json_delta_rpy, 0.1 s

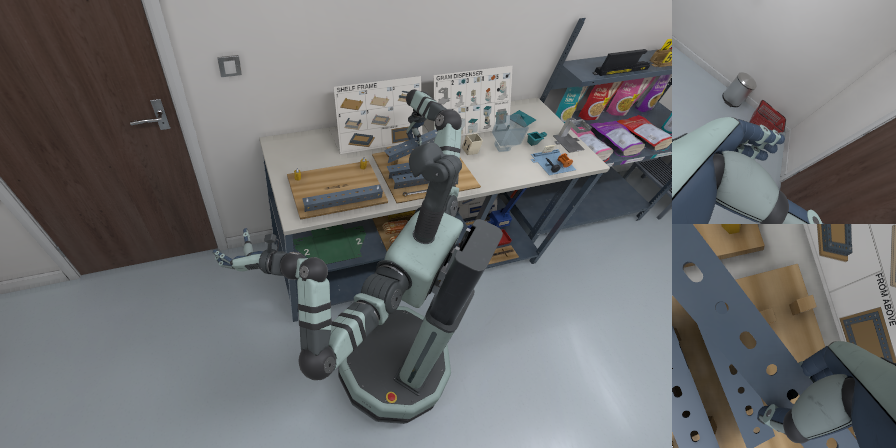R 318 -566 952, -62 24 -75, 70 -25 -66, 6, tips 12 26 104, 15 44 104, 4 46 104, -11 42 101. L 463 394 1182, 93 -38 -5, -34 -88 33, 81, tips 13 10 103, 18 -89 104, 3 -89 105, -11 -90 102. Base. Camera -112 813 2081, 32 -55 -77, -83 -55 4

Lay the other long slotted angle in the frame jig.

{"right": {"position": {"x": 3.1, "y": 11.9, "z": -0.1}, "rotation": {"roll": 0.0, "pitch": 0.1, "yaw": 5.0}, "grip": 0.00}}
